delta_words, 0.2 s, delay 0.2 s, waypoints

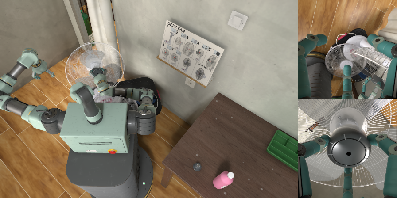R -379 1159 979, -37 30 88, -80 37 -47, 73, tips 0 -43 146, 40 24 146, -37 23 146. L -693 1048 881, -12 95 28, -19 -30 94, 83, tips 0 49 147, 42 -25 146, -43 -25 147. Base. Camera 1949, 0 84 54, 100 0 0

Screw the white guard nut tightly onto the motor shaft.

R left 5 down 3 away 11 tipaway 1 close 15t500531491i453476477m545478475 L right 0
